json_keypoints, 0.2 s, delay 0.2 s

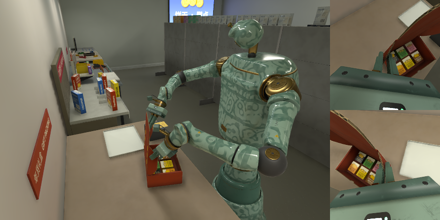R 545 -106 196, 54 40 -74, 61 -79 2, 5. L 559 172 201, 51 -43 -74, -68 -74 -3, 12. Base. Camera 642 878 742, -17 -89 -42, -98 19 -1
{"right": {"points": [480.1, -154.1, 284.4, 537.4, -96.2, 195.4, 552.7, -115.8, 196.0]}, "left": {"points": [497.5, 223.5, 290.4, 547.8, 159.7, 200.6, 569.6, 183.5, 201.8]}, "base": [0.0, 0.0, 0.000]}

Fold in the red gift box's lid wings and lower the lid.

{"right": {"points": [477.7, -151.0, 283.9, 535.0, -92.6, 195.0, 551.5, -114.2, 195.7]}, "left": {"points": [494.9, 221.7, 289.5, 547.8, 159.8, 200.3, 566.2, 180.3, 201.2]}, "base": [0.0, 0.1, 0.000]}
